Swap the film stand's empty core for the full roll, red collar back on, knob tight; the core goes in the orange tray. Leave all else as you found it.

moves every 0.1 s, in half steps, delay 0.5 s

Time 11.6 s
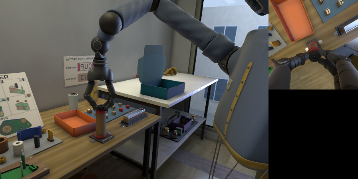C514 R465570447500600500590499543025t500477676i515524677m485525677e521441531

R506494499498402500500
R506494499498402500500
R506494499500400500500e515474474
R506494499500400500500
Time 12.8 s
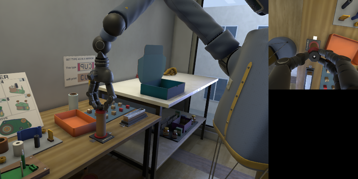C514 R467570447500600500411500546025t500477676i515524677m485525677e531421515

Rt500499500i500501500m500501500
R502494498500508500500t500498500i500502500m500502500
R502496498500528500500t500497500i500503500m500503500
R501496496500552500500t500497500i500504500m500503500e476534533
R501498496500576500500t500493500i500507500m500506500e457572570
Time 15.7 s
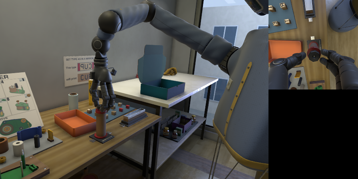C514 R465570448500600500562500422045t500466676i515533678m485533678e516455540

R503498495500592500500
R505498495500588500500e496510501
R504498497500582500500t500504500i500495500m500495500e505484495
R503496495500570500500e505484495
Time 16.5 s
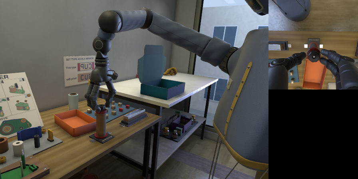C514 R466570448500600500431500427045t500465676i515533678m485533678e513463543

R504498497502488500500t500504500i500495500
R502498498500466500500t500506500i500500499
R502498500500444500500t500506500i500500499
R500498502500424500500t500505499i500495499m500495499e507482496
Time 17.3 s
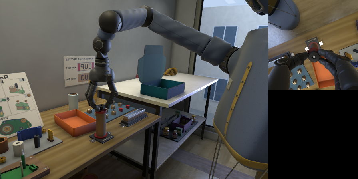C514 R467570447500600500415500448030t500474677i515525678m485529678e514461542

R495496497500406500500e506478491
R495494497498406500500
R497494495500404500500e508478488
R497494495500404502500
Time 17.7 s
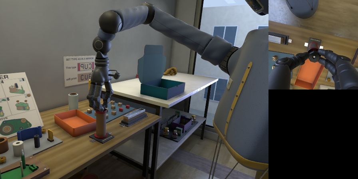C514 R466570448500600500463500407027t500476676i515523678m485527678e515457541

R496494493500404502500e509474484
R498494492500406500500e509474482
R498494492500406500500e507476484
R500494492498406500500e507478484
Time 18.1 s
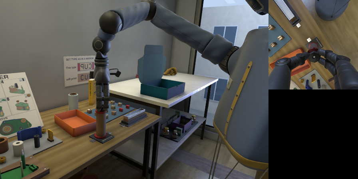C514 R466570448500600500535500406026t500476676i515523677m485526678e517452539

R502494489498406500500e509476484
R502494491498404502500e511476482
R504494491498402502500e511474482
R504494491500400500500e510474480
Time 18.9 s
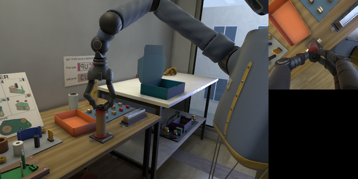C514 R465570447500600500597500524026t500477676i515523678m485526678e522440532

R509494496500400500500e514474477
R509494496498402500500e514474479
R510494498498402500500
R510494500500400500500
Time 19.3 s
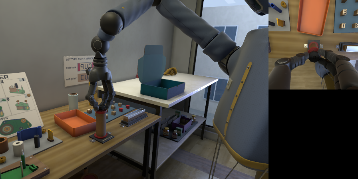C514 R465570447500600500553500585026t500476676i515523678m485526678e524433527

R508494500500400498500
R509494502500400498500e516474470
R507492503500410500500t500517493i500486495m500486495
R505492503500430500500t500502500i500498500m500498500
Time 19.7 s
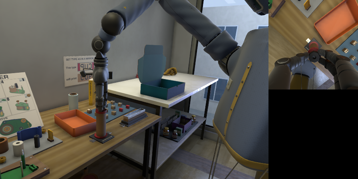C514 R465570446500600500480500598026t500476676i515523678m485526678e528427521

R505494503500454500500t500499500i500501500m500501500
R504494501500478500500t500498500i500502500m500502500
Rt500497499i500503499m500503499
Rt500492499i500507499m500506499
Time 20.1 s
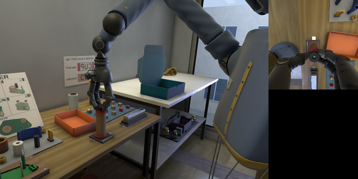C514 R466570446500600500417500556026t500477676i515523678m485527678e531421515

Rt500491500i500507500m500506500
Rt500494501i500507500m500503501
R502498498502504500500i500503501m500500501
R502498498502524500500i500501500
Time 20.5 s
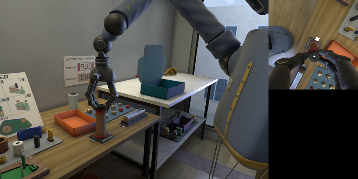C514 R467570446499600500402499522031t500474677i515526678m485529678e534418512

R501498496500548500500i500499500
R499498496500570500500e477534537
R499498496500588500500
R499498496500596500500
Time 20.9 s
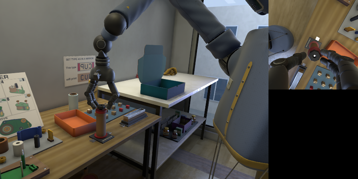C514 R467570447500600500402500522045t500466676i515533678m485534678e534418512

R501498494500596500500
R499498494502598500500e482530522
R499498496502598500500
R500498498500596500500
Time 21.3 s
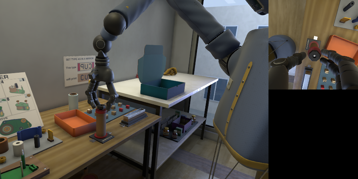C514 R467569447500600500415500553045t500466677i515534678m485533678e531421516

R498498498500596500500e482530524
R498498498502596500500
R500498498502596500500
R500498500500598500500e486532521
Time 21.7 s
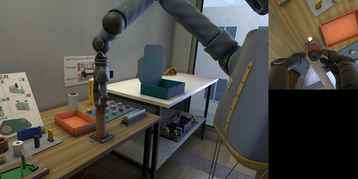C514 R466570446500600500474500597045t500466677i515533678m485533678e527429523

R500498500500598500500
R500498500502596500500
R500498500502596500500e487530515
R502500500502598500500
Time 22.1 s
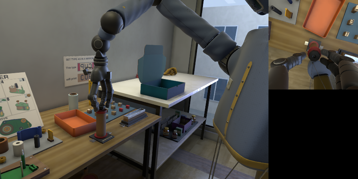C514 R465569446500600500546500589045t500466677i515533678m485533678e524435528

R502498502500598502500e487530517
R502498502500596500500
R504498501500596500500e489528515
R504498499502598500500
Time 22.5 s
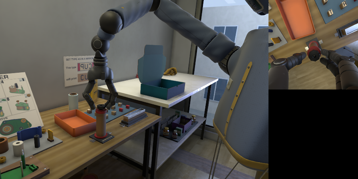C514 R465569447500600500594500533045t500466677i515533678m485533678e521441533

R504498499502596500500
R504498499500594500500e490526512
R504498499500594500500
R505496497500594500500
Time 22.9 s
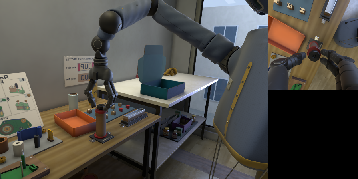C514 R465569448500600500592500460045t500466677i515533678m485533678e519447537

R505498497502592500500e491524508
R504498497502592500500
R504498497500592500500e493522507
R504498497500594500500
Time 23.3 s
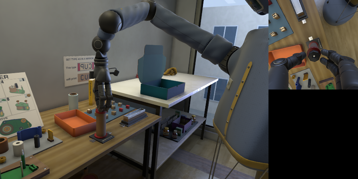C514 R465570448500600500541500409045t500466677i515533678m485533678e517453540

R505498497500594500500
R503498495500590500500t500505500i500496500m500495500e493516504
R503498495500574500500i500495500m500494500e499496496
R503496495500556500500t500505500i500495500
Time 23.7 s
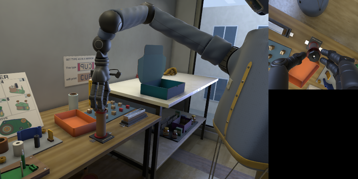C514 R466569448500600500471500404045t500466677i515533678m485533678e515458541

R504498497500532500500t500505500i500495500m500494500
Rt500505500i500495500m500499499
Rt500505500i500495500
R502498498500494500500t500505500i500495500
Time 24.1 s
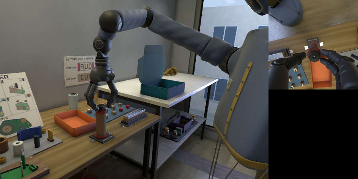C514 R466570448500600500415500447044t500466677i515533678m485533678e514462543

R502498500500474500500t500505498i500496499m500494499
R502498500500452500500t500517493i500487495m500485496e503490493
R500498500500430500500t500528487i500478491m500476492
R500496500500416500500t500531485i500475490m500474491e507482493
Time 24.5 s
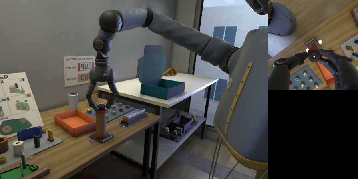C514 R467570447500600500404500472032t500473677i515527678m485529679e514462543

R500496500500410500500
R498494500500406502500m500475491
R498494498500406502500e506478491
R498494498500408500500
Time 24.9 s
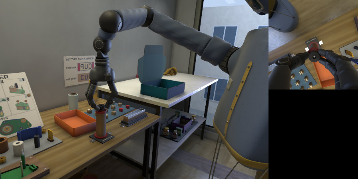C514 R467570447500600500412500453028t500476676i515525678m485528678e514460542

R497494496500408500500e508478488
R497494496500406500500
R497494495500406500500e508476488
R497494495500406500500
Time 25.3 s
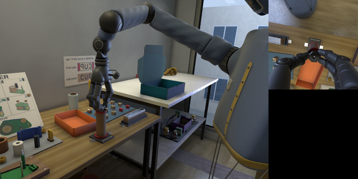C514 R466570448500600500461500408025t500477676i515523677m485526678e516456541

R499494494500404502500
R499494494498404500500e509476486
R498494492498402500500
R500494492500402500500
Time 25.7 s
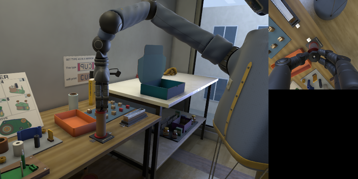C514 R466570448500600500531500405025t500477676i515523677m485526678e518451539

R500494492500402500500e508474478
R502494491500402500500e512470479
R504494491498404502500e511474482
R505494493498402500500e511474482
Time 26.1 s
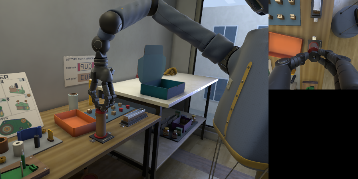C514 R465570448500600500586500450025t500477676i515523677m485526678e520445535

R505494493500402500500
R505494493500404500500
R507494494500404500500e514474479
R507494496500402500500e516472476
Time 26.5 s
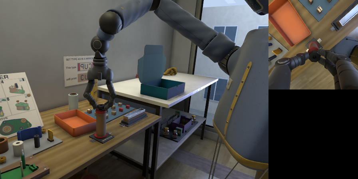C514 R465570447500600500597500523025t500477676i515523677m485526678e522439531

R507492496500402500500e516474476
R507492496498402500500e514474477
R508494498498402500500e516474476
R508494500500402500500
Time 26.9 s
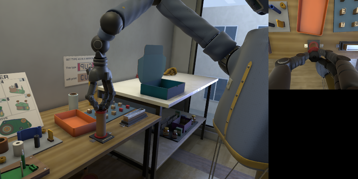C514 R465570446500600500556500583025t500477676i515523677m485526678e524433526

R506492501500404500500
R506492501500404500500
R505492503500406500500t500523490i500482494m500481494e514474469
R505492503500422500500t500508497i500494498m500493498e513478471
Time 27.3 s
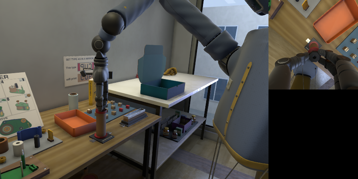C514 R466570446500600500484500599025t500477676i515523677m485526678e528426520

R504492501500442500500t500499500i500501500m500501500
R502494502500468500500t500498500i500502500m500502500
R502494502t500497500i500502500m500503500
Rt500496500i500503500m500503500
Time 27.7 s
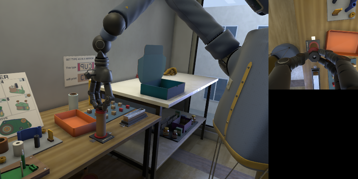C514 R466570446500600500421500562025t500477676i515523677m485526678e532420515

Rt500492500i500507500m500507500
Ri500507500m500504500
Ri500506500m500501500
Rt500498500i500502500
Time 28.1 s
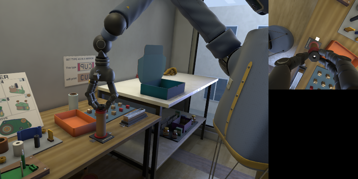C514 R467570447500600500402500521030t500475676i515526678m485529678e535416510

R501498496500516500500
R501498496500542500500t500499500i500499500
R500498498502568500500e477534535
R499498496502586500500i500499500
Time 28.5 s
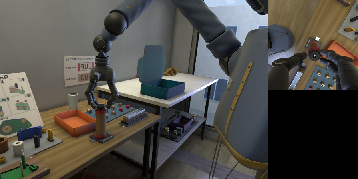C514 R467569447500600500402500521042t500468676i515532678m485534678e535416510

R499498496500594500500
R501498494500598500500e479530529
R501498496500600500500
R499498496500600500500
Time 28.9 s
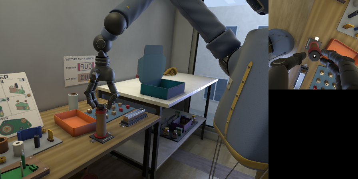C514 R467569447500600500406500535045t500466676i515534678m485533678e534418512

R500500498502598500500e482532522
R498498498502598500500
R497496496500598500500
R498498498500598500500e482530522
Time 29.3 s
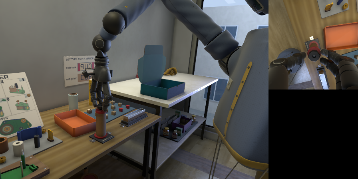C514 R466569446500600500452500587045t500466676i515533678m485533678e529425520

R500500500502598500500
R500498500502598500500
R500498500500600500500e486532519
R500498500500598500500
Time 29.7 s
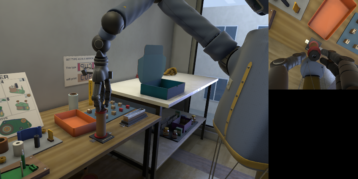C514 R466569446500600500526500597045t500466676i515533678m485533678e526432525

R502498500502596500500
R502500502502594500500e487530515
R502498502502594500500
R504496499500594500500e489528515
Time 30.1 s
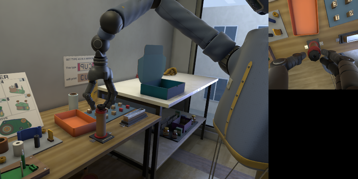C514 R465569447500600500585500553045t500466676i515533678m485533678e522438531

R504498499500594500500
R504498499502594500500e490526512
R504500501502594500500
R504496497500594500500e490526512
